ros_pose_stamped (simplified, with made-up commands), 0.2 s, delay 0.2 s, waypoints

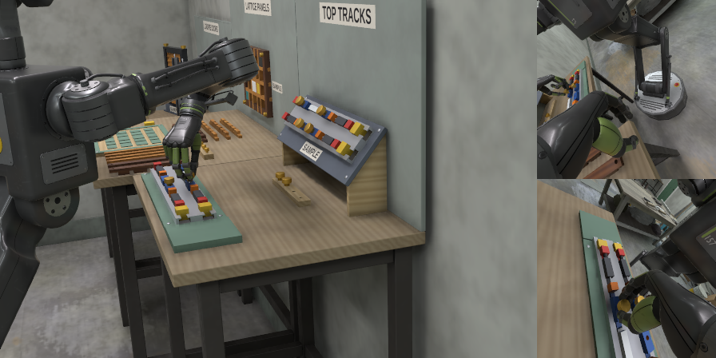R 384 -117 68, 0 0 -100, -97 -23 0, 16, tips 14 32 123, 25 62 124, 7 64 124, -10 40 61, -21 39 55. L 404 321 65, 0 0 -100, 66 75 0, 30, tips 15 -24 124, 24 -69 125, 6 -70 125, -10 -40 66, -21 -39 60. Base. Camera -781 -1276 516, 75 59 -28, 60 -80 -6
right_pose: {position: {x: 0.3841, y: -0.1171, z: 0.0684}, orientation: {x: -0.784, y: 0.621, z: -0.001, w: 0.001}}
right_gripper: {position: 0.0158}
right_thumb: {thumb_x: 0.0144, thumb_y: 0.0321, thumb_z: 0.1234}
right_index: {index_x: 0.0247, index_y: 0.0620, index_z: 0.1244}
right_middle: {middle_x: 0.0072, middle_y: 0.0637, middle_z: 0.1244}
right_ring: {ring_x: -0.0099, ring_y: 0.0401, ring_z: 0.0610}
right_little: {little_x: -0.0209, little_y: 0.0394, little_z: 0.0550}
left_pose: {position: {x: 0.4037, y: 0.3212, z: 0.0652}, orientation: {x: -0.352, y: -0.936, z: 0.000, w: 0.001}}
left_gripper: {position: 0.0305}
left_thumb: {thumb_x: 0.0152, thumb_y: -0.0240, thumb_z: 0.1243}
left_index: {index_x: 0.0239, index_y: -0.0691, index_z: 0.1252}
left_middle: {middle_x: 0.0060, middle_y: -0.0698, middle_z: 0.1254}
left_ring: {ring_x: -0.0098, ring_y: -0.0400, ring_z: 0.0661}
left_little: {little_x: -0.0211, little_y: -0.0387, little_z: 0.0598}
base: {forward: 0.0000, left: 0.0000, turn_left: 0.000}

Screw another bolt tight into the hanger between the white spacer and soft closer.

right_pose: {position: {x: 0.3834, y: -0.1173, z: 0.0691}, orientation: {x: -0.457, y: 0.889, z: 0.002, w: -0.001}}
right_gripper: {position: 0.0009}
right_thumb: {thumb_x: 0.0174, thumb_y: 0.0512, thumb_z: 0.1164}
right_index: {index_x: 0.0218, index_y: 0.0521, index_z: 0.1216}
right_middle: {middle_x: 0.0059, middle_y: 0.0528, middle_z: 0.1205}
right_ring: {ring_x: -0.0099, ring_y: 0.0411, ring_z: 0.0573}
right_little: {little_x: -0.0213, little_y: 0.0405, little_z: 0.0526}
left_pose: {position: {x: 0.4034, y: 0.3213, z: 0.0653}, orientation: {x: -0.354, y: -0.935, z: 0.000, w: -0.001}}
left_thumb: {thumb_x: 0.0144, thumb_y: -0.0241, thumb_z: 0.1243}
left_index: {index_x: 0.0239, index_y: -0.0689, index_z: 0.1252}
left_middle: {middle_x: 0.0059, middle_y: -0.0698, middle_z: 0.1254}
left_ring: {ring_x: -0.0099, ring_y: -0.0410, ring_z: 0.0659}
left_little: {little_x: -0.0209, little_y: -0.0387, little_z: 0.0598}
base: {forward: 0.0000, left: -0.0001, turn_left: 0.000}
